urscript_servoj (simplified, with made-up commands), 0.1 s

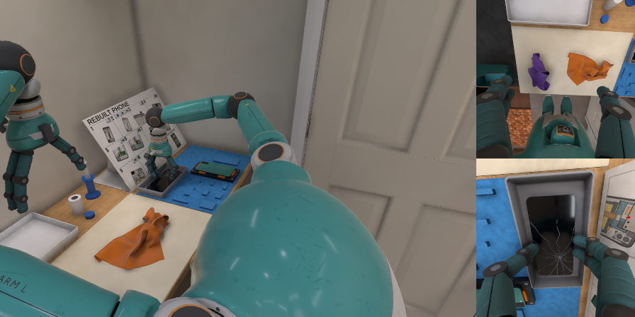R joints 100 85 -81 86 100 -79 23, 543 -414 36, 0 0 -100, 100 0 0, 53, tips 0 -36 146, 12 35 147, -12 35 147. L joints 131 44 -60 80 -71 115 -17, 480 45 313, 0 0 -100, 0 -100 0, 126, tips 0 75 145, 12 -74 147, -12 -74 147. Torso joints 400. Base. Camera -37 379 664, 29 -81 -50, -94 -34 2
right: servoj([1.7436, 1.4784, -1.4214, 1.4945, 1.7368, -1.3842, 0.4045])
right: rq_move(148)
right: set_thumb([0.000, -0.036, 0.146])
right: set_index([0.012, 0.035, 0.147])
right: set_middle([-0.012, 0.035, 0.147])
left: servoj([2.2910, 0.7758, -1.0432, 1.4047, -1.2442, 2.0004, -0.3051])
left: rq_move(0)
left: set_thumb([0.000, 0.075, 0.145])
left: set_index([0.012, -0.074, 0.147])
left: set_middle([-0.012, -0.074, 0.147])
set_torso([0.400])
set_base([0.000, 0.000, 0.0000])

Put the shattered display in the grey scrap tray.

right: rq_move(142)
right: set_thumb([0.000, -0.037, 0.146])
